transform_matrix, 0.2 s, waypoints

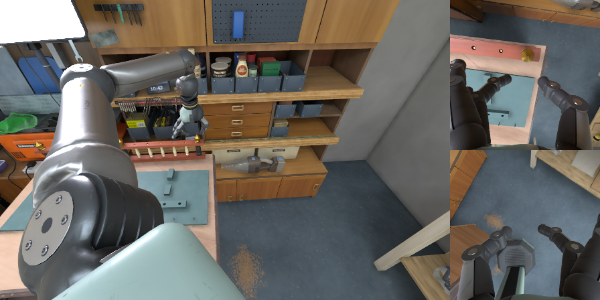R 533 -204 219, 43 -1 -90, -1 -100 0, 40, tips 0 -30 145, 23 102 129, 0 28 147, -23 103 129. L 468 658 186, 9 12 -99, 81 -58 1, 41, tips 0 30 144, 23 -90 139, 0 -29 146, -23 -91 138. Base. Head 48 42. Camera 111 64 699, 49 55 -67, 74 -67 0
right matrix: 0.904 -0.015 0.427 0.533 -0.012 -1.000 -0.008 -0.204 0.427 0.002 -0.904 0.219; gripper: 0.040; thumb: 0.000 -0.030 0.145; index: 0.023 0.102 0.129; middle: 0.000 0.028 0.147; ring: -0.023 0.103 0.129
left matrix: 0.577 0.811 0.092 0.468 0.803 -0.585 0.116 0.658 0.148 0.007 -0.989 0.186; gripper: 0.041; thumb: 0.000 0.030 0.144; index: 0.023 -0.090 0.139; middle: 0.000 -0.029 0.146; ring: -0.023 -0.091 0.138
base: 0.000 0.000 0.000
head: 0.837 0.734

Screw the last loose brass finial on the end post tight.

right matrix: 0.901 -0.015 0.433 0.532 -0.013 -1.000 -0.009 -0.204 0.434 0.002 -0.901 0.220; thumb: 0.000 -0.029 0.145; index: 0.023 0.103 0.129; middle: 0.000 0.029 0.147
left matrix: 0.395 0.887 0.240 0.435 0.835 -0.455 0.309 0.611 0.383 0.079 -0.920 0.191; gripper: 0.059; thumb: 0.000 0.039 0.144; index: 0.023 -0.102 0.130; middle: 0.000 -0.037 0.146; ring: -0.023 -0.102 0.130
